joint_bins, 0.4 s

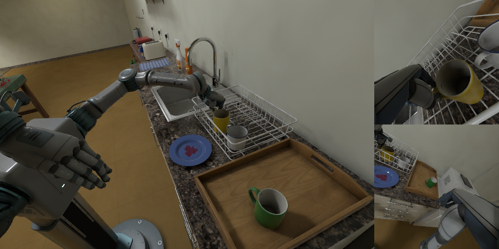R joints 156 59 83 123 74 117 -157, 354 -133 314, 0 1 -100, 100 4 0, 93, tips 15 -10 122, 21 103 119, 4 105 123, -13 105 119, -28 101 98. L joints 119 57 62 80 -84 -82 75, 651 411 95, -5 11 -99, -88 -48 -1, 0, tips 16 -43 121, 18 -54 121, 7 -34 75, -8 -28 66, -17 -31 57. Torso joints 764. Camera 633 -332 593, -15 78 -61, 99 11 -11

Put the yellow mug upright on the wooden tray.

128 128 128 128 128 128 128 255 128 128 128 128 128 128 128 128 128 128 128 128 128 128 128 141 127 131 121 145 118 121 0 128 128 128 128 128 128 128 128 127 128 127 128 128 128 128 128
